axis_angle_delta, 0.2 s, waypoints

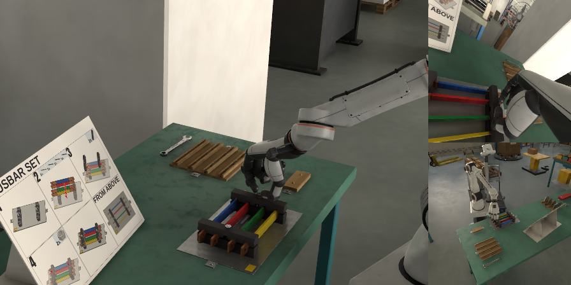R 479 178 920, 6 0 -100, 99 -15 6, 3, tips 24 48 154, 25 85 157, 9 62 105, -14 57 94, -31 55 85. Base. Camera -545 1387 1772, 64 -65 -41, -70 -72 4

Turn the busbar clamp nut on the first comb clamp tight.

position: 0.0 0.0 -0.2; rotation: -0.70 0.52 0.49 0.1; gripper: 0.0; thumb: 0.1 0.5 0.0; index: 0.1 -0.6 -0.1; middle: 0.0 0.0 0.0; ring: 0.0 0.0 0.0; little: 0.0 0.0 0.0
base: 0.0 0.0 0.0
